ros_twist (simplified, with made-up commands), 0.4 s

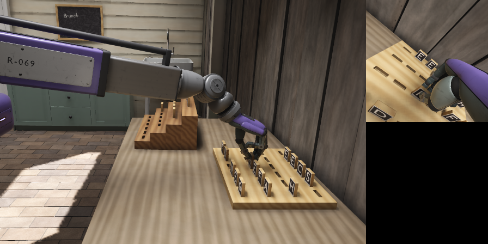R 760 234 55, 10 0 -99, 99 0 10, 4, tips 15 39 122, 21 59 122, 3 57 124, -9 31 78, -18 32 70. Base. Camera 526 -543 382, 5 96 -29, 100 -4 3

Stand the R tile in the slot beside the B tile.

twist: {linear: {x: -0.024, y: 0.036, z: 0.156}, angular: {x: 0.00, y: 0.00, z: 0.00}}
gripper: {position: 0.000}
thumb: {thumb_x: 0.000, thumb_y: 0.000, thumb_z: 0.000}
index: {index_x: 0.000, index_y: 0.000, index_z: 0.000}
middle: {middle_x: 0.000, middle_y: 0.000, middle_z: 0.000}
ring: {ring_x: 0.000, ring_y: 0.000, ring_z: 0.000}
little: {little_x: 0.000, little_y: 0.000, little_z: 0.000}
cmd_vel: {linear: {x: 0.000, y: 0.000}, angular: {z: 0.000}}
